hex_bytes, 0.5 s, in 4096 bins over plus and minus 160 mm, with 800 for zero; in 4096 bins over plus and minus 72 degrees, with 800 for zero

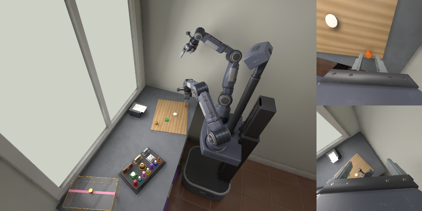R 229 657 1291, -30 88 36, 77 0 64, 105. L 271 1095 1186, -1 100 0, 13 1 99, 37. Base. Camera 1169, 0 70 72, 100 0 0

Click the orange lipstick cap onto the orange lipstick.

7FE7FC7FE8008008000C68037FF8378057FE800AA3800800800
